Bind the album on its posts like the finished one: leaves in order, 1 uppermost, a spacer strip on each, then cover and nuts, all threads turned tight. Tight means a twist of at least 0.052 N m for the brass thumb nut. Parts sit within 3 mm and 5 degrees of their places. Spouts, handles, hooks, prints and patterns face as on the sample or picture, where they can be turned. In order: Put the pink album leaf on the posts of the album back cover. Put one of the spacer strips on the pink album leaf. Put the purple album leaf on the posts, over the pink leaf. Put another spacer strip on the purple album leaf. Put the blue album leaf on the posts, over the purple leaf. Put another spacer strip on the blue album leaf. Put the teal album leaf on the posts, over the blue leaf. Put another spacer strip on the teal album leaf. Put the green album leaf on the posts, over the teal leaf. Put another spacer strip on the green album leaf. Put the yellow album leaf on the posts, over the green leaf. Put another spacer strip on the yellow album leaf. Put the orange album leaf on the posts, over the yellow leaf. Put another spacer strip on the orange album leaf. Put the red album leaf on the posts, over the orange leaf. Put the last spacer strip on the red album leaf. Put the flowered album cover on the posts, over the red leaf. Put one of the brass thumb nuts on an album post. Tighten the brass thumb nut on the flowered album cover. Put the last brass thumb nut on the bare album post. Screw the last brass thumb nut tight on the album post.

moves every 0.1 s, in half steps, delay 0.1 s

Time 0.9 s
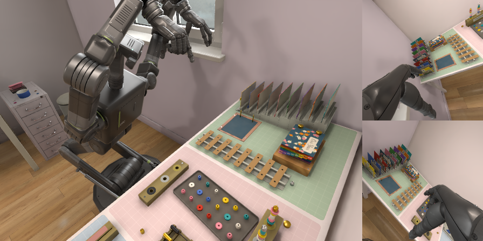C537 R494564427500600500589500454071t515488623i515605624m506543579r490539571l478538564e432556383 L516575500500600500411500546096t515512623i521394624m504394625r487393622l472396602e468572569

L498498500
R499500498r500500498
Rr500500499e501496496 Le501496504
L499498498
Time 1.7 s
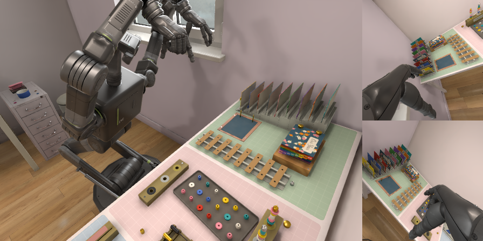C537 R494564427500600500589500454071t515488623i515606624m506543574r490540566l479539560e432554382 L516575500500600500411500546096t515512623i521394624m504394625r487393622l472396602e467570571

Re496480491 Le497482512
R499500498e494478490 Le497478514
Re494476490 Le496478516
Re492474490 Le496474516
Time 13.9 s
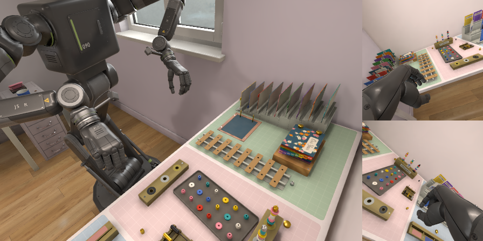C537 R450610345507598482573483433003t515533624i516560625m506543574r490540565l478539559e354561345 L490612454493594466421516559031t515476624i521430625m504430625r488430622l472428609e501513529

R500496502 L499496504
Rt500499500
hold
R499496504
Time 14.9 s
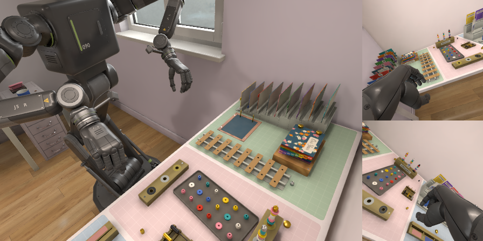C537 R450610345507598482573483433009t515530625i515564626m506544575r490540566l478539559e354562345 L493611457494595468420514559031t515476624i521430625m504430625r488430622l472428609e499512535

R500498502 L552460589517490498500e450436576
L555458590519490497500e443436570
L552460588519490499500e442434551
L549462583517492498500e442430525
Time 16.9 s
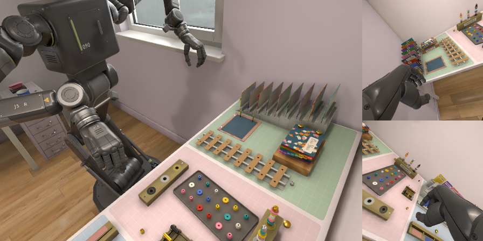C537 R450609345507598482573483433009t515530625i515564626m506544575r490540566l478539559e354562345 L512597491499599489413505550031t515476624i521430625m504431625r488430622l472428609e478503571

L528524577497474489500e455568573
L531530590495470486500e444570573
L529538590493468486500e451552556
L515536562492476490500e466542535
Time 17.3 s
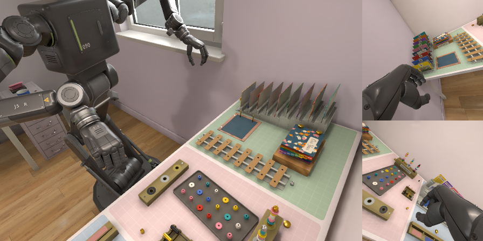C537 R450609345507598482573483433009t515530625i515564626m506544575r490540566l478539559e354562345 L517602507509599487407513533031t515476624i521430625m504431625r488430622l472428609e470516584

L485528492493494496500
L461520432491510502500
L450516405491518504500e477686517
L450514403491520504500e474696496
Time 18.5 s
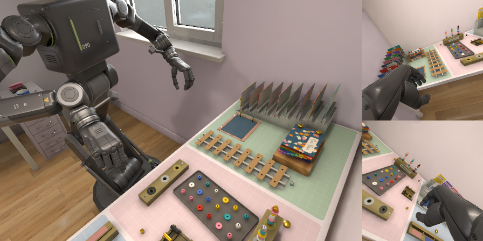C537 R450609345507598482573483433009t515530625i515564626m506544575r490540566l478539559e354561345 L494614462497594467417517554031t515476624i521430625m504431625r488430622l472428609e464586571

L467508436493514502500
L478506457495508503500
L489502479
hold
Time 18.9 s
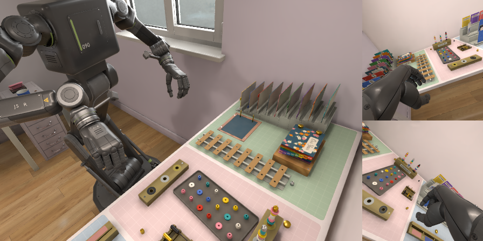C537 R450609345507598482573483433009t515530625i515564626m506544575r490540566l478539559e354561345 L488615450492593463422517560031t515476624i521430625m504431625r488430622l472428609e465595560

hold
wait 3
L503500503
hold
hold
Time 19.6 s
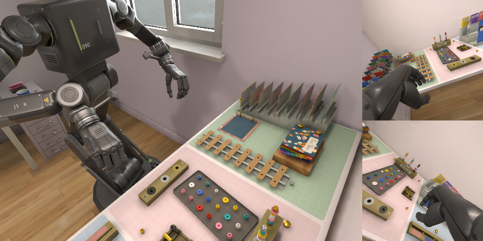C537 R450609345507598482573483433009t515530625i515564626m506544575r490540566l478539559e354561345 L488616450492592463422518560031t515476624i521430625m504431625r488430622l472428609e465595559

hold
B500500502
B502501508
B505503519
B509506531
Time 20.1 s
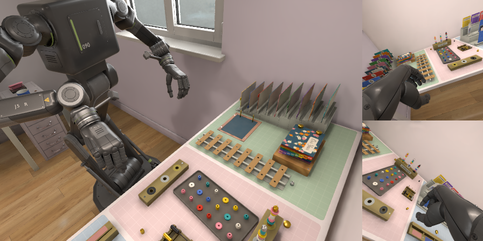C537 R451609346507598482573483434009t515530625i515564626m506544575r490540566l478539559e355561345 L488616451493593463421518559031t515476624i521430625m504431625r488430622l472428609e464595560

B511507543
B514509553
B516511561
B518512568
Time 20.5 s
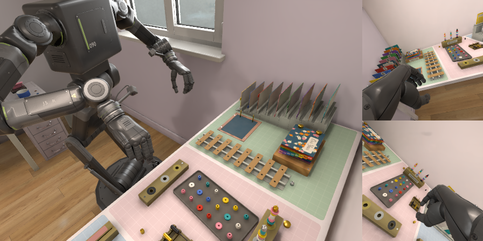C537 R471609354509598483580483443009t515530625i515564626m506544575r490540566l478539559e375561342 L495616463497593462415518549031t515476624i521430625m504431625r488430622l472428609e459595568

B518513573
B519514577
B520514579
B520514581
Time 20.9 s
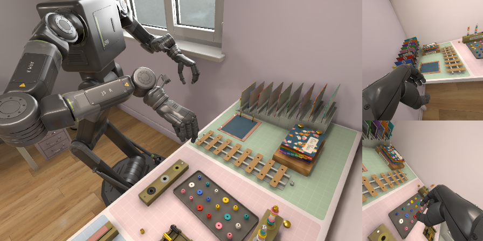C537 R504609374512598485591483461009t515530625i515564626m506544575r490540566l478539559e413561342 L505616486505593462406517530031t515476624i521430625m504431625r488430622l472428609e446595581

B520514580
B519514577
B518512571
B516511563
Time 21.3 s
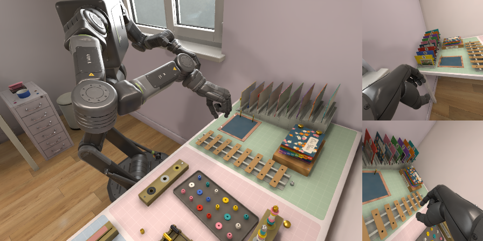C537 R534609404515598488597483484009t515530625i515564626m506544575r490540566l478539559e453561352 L509616513514593465402517508031t515476624i521430625m504431625r488430622l472428609e429595592

B514509554
B512508546
B509506536
B507504525
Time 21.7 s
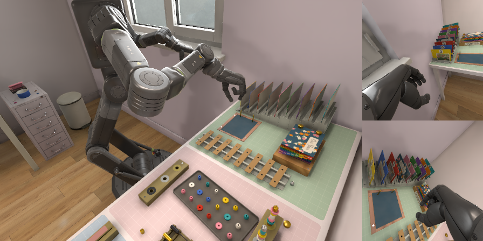C537 R551609430517598491599483500009t515530625i515564626m506544575r490540566l478539559e479561364 L508616532519592467402517491031t515476624i521430625m504431625r488430622l472428609e416595597

B503502512
hold
hold
hold
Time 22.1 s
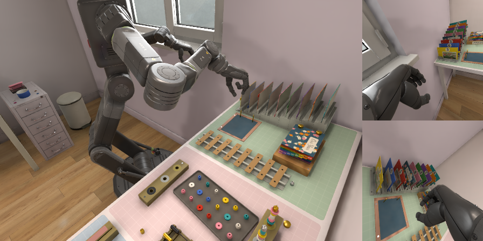C537 R555609437517598492598483505009t515530625i515564626m506544575r490540566l478539559e486561369 L507616538521592468402517486031t515476624i521430625m504431625r488430622l472428609e412595598

hold
hold
hold
hold
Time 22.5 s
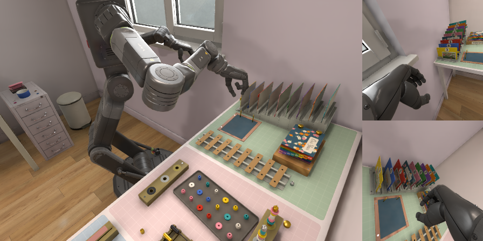C537 R554609437518598492598483504009t515530625i515564626m506544575r490540566l478539559e486561368 L507616537521593468402518487031t515476624i521430625m504431625r488430622l472428609e413595598

hold
hold
R508500500507504498500 L515506491500506500500
R516502500515508498500 L534512482500512500500
R527506499524514496500 L555520469500518500500
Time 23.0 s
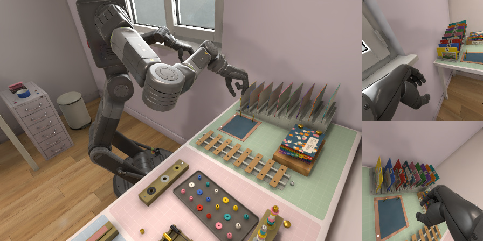C537 R555609437518598493598482503009t515530625i515564626m506544575r490540566l478539559e486561368 L507616537521593468402518488031t515476624i521430625m504431625r488430622l472428609e413595598

R535508499531518493500 L570526462500522500500
R546510499538522489500 L577530456500526500500
R551510501544524489500 L580530454500528500500
R556512500550528488500 L582530453500528500500
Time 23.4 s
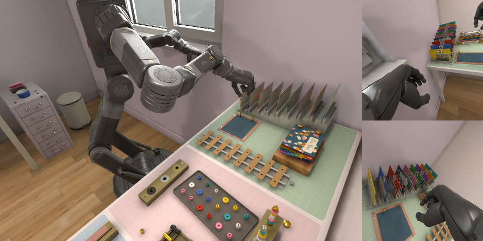C537 R562611437522597511597479488009t515530625i515564626m506544575r490540566l478539559e484563368 L520621530515593466402517503031t515476624i521430625m504431625r488430622l472428609e427597594

R558514500553530487500 L582530453499526498500
R558516500553530487500 L577528458499526498500
R557514502553528487500 L568524461500524498500
R557514502553530487500 L555518469500518500500
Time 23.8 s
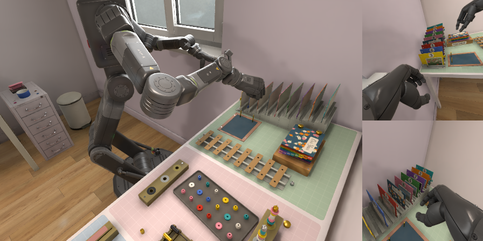C537 R574614438535585539590481462009t515530625i515564626m506544575r490540566l478539559e483570370 L537628520508593463404517521031t515476624i521430625m504431625r488430622l472428609e444596587

R555514502552530489500 L539514477500512500500
R553514503550530488500e494566546 L521506491
R550512505547528487500 L504502499500502498500
R542512505540524489500 L498498501
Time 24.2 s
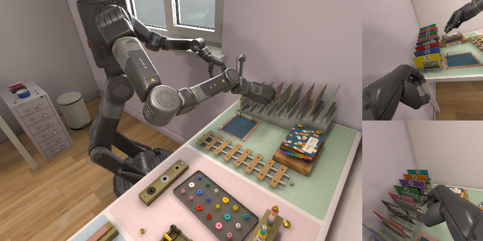C537 R587616439550564558579493439009t515530625i515564626m506544575r490540566l478539559e481582378 L546631515505593463406517531031t515476624i521430625m504431625r488430622l472428609e454593582

R534510503533520492500
R524506502524514494500
R516504502518510494500
R508502502
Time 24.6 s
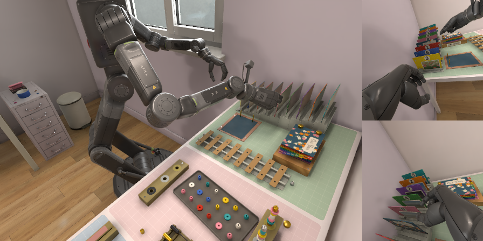C537 R595618440562546563570505428009t515530625i515564626m506544575r490540566l478539559e481592387 L546631515505593463407518531031t515476624i521430625m504431625r488430622l472428609e454593582

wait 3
R498496501
hold
R498494501 L496498501
R495494503
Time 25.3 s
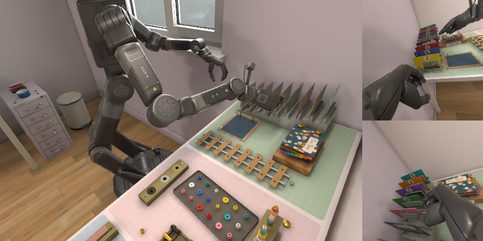C537 R596619440564543564568507427009t515530625i515564626m506544575r490540566l478539559e480594389 L546631515505593463407517531031t515476624i521430625m504431625r488430622l472428609e454593582

L496498501
hold
hold
hold
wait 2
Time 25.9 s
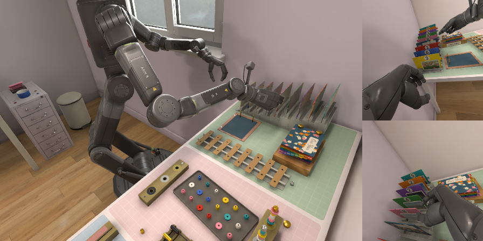C537 R596618440564543564568507427009t515530625i515564626m506544575r490540566l478539559e480594389 L545631515505593463407517531031t515476624i521430625m504431625r488430622l472428609e453593582

R508504508
R517512515500502500500
R523518522
R525518523
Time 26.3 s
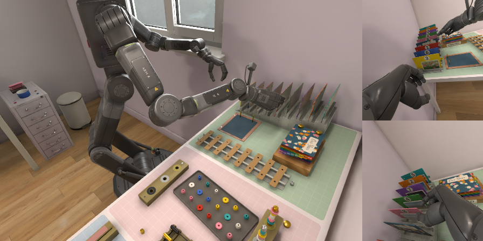C537 R599620442564543563568507427009t515530625i515564626m506544575r490540566l478539559e482595392 L545631515505593463407518531031t515476624i521430625m504431625r488430622l472428609e453593582

R524516520502502499500e521508530
R519514515e518506525
R510506511e510504517
hold
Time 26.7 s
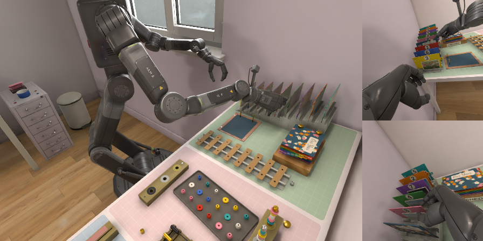C537 R604624446565542563567507426009t515530625i515564626m506544575r490540566l478539559e485597398 L545631515505593463407518531031t515476624i521430625m504431625r488430622l472428609e453593582

hold
R498498501t500504500i500496500
R498498501t500506500i500494500
Rt500506500i501494500
Rt500506500i501494500
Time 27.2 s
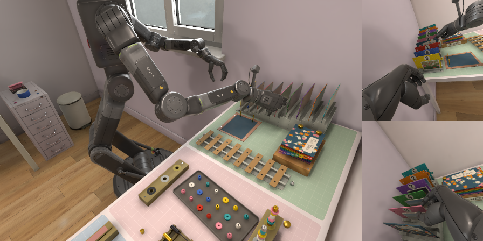C537 R604624446565542563567507426004t515533625i515561626m506544575r490540566l478539559e486598399 L545631515505593463407518531031t515476624i521430625m504431625r488430622l472428609e453593582

Rt500505500i501494500
Rt500505500i501494500
Rt500504499
Rt501506498i501493498m500500499
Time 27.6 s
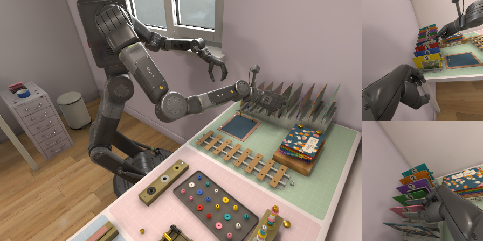C537 R604624446565542563567507426000t515539625i516554626m506544575r490540566l478539559e486598399 L545631515505593463407518531031t515476624i521430625m504431625r488430622l472428609e453593582

Rt501510496i501490496m500500497r500500497l501500498
Rt501512496i502487495
Rm500500497r500500497l501501497
Rm500500497r500500497
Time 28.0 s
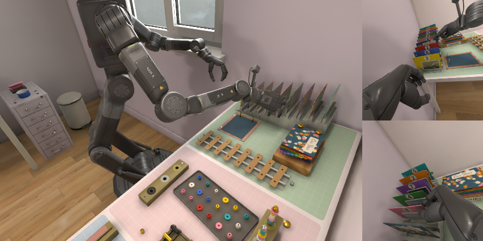C537 R604624446565542563567507426000t515540624i517552626m506544572r490540564l479539558e486598399 L545631515505593463407518531031t515476624i521430625m504431625r488430622l472428609e453593582

R498484501m500500497r500500497l500500498
R496464499m500500497r500500497l500500498
R483454485
R459466459m500500497r500500497l500501498
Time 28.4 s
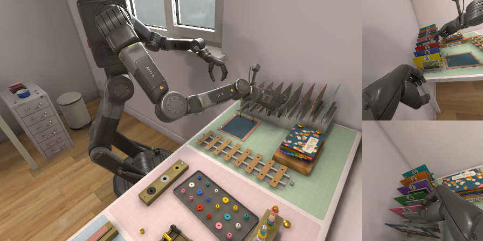C537 R604622446565542563567507426000t515541624i517552626m506544569r490540560l479540555e486597398 L545631515505593463407518531031t515476624i521430625m504431625r488430622l472428609e453593582

R436482436
R425492423m500500497r500501498l500501498e434472417
R421496420e430464418
R422498418m500501498r499501499l500501498
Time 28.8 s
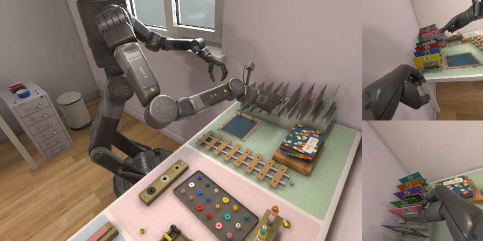C537 R593617434565542563567507426000t515541624i517552626m506544565r491540558l479541553e477593385 L545631515505593463407518531031t515476624i521430625m504431625r488430622l472428609e453593582

R421498422500500502500
R423498423501500502500
R429500437508502510500m500500499r500502499e443440442
R445504463519504523500e478428449
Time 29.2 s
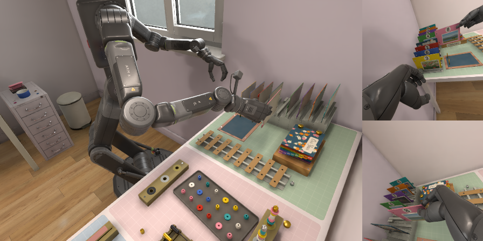C537 R578617418565543563567508426000t515541624i517552626m506545564r490541557l478542551e462585371 L545631515505593463407518531031t515476624i521430625m504431625r488430622l472428609e453593582

R463506491526506536500e508428459
R474510506532506545500e529426468
R478512513535506548500e544416472
R478512513537506551500e551408478
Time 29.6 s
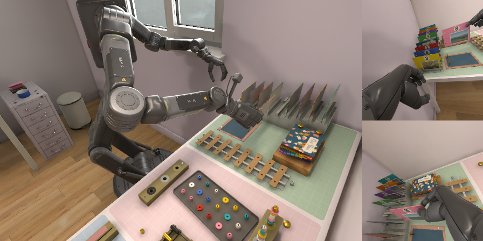C537 R569619413558545568559534427000t515541624i517552626m506545563r490543556l478542551e461571362 L545631515505593463407518531031t515476624i521430625m504431625r488430622l472428609e453593582

R478512513537508551500
R479512511535508550500
R477514511535508550500
R476512513537508551500
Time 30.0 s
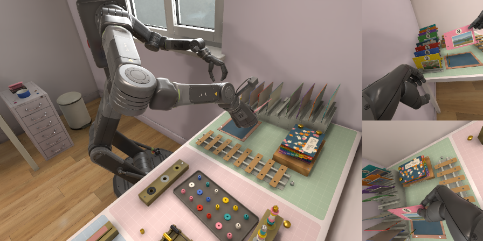C537 R564622416546545577537568437000t515541624i517552626m506545563r490543556l478542551e470556359 L545631515505593463407518531031t515476624i521430625m504431625r488430622l472428609e453593582

R474512514539508551500
R475512516539506551500
R475514516537506549500
R479514517534506546500
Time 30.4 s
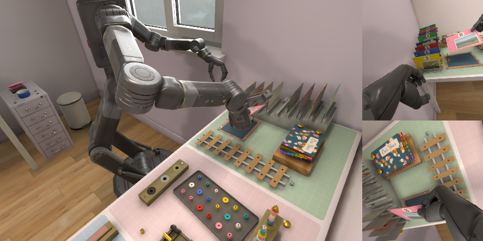C537 R559625418535539585506590456000t515541624i517552626m506545563r490543556l478542551e472557360 L545631515505593463407518531031t515476624i521430625m504431625r488430622l472428609e453593582

R485522517530506543500
R496530517526506536500
R502536517520504528500
R506534516514502520500
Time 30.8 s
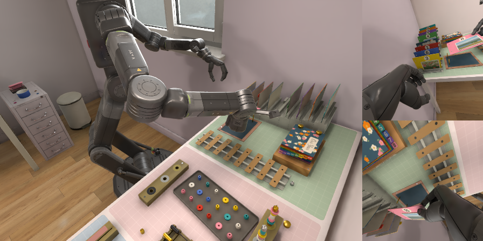C537 R557630422529529591477594477000t515541624i517552626m506545563r490543556l478542551e475568365 L545631515505593463407518531031t515476624i521430625m504431625r488430622l472428609e453593582

R507526512509502513500
Rt502511496
hold
hold
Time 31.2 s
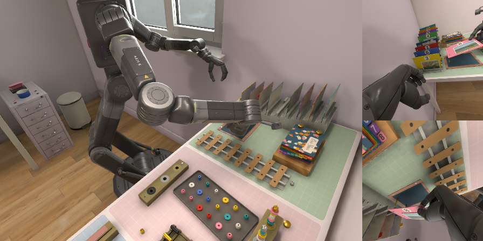C537 R558635424527525593467593484000t515541624i517552626m506545563r490543556l478542551e478575371 L545631515505593463407518531031t515476624i521430625m504431625r488430622l472428609e453593582

hold
hold
R498498501
hold
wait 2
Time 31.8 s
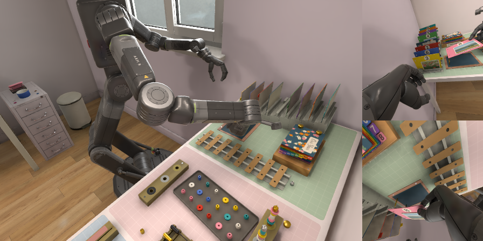C537 R558635424527526593467593484000t515541624i517552626m506545563r490543556l478542551e478575371 L545631515505593463407518531031t515476624i521430625m504431625r488430622l472428609e453593582

R499508506
R499518510500498502500
R499520510
R501514504
R500514502
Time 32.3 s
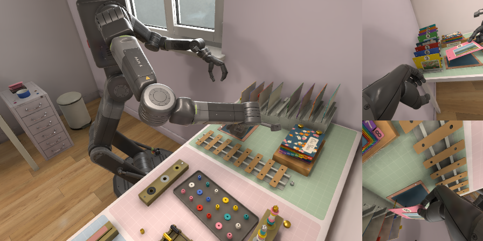C537 R558638425526526593466593484000t515541624i517552626m506545563r490543556l478542551e479577373 L545631515505593463407518531031t515476624i521430625m504431625r488430622l472428609e453593582

R497514503
R498514501
R500514502500502502500
R501514504497500503500
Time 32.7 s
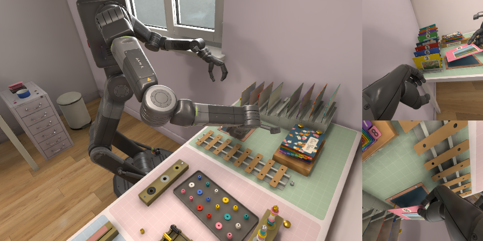C537 R558642425526526593466593484000t515541624i517552626m506545563r490543556l478542551e480579374 L545631515505593463407518531031t515476624i521430625m504431625r488430622l472428609e453593582

R501516504492500506500
R503518505489500510500
R502518507489500510500
R501512504492500506500
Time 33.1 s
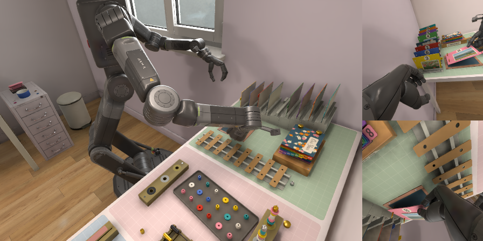C537 R559646426525531592462590480000t515541624i517552626m506545563r490543556l478542551e482581377 L545631515505593463407518531031t515476624i521430625m504431625r488430622l472428609e453593582

hold
hold
hold
R498496501t502507498i501492497
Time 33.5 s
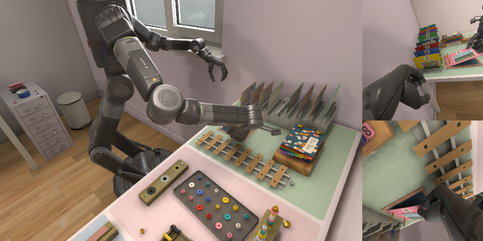C537 R559648426524535591460589477000t515541624i517552626m506545563r490543556l478542551e483581378 L545631515505593463407518531031t515476624i521430625m504431625r488430622l472428609e453593582

R498494501t500502499i500498499
R498494501497500503500t500499500i500501500
R496494499495500505500t500499500i500501500
R488494491494500507500t500498500i500502500
